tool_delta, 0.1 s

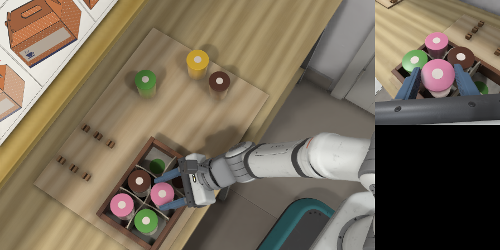R -55 1203 266, -79 59 -17, -21 0 98, 53. Base. Camera 1334, 0 94 34, 100 0 0

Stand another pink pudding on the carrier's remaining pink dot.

R485500511500500500492 B500500500
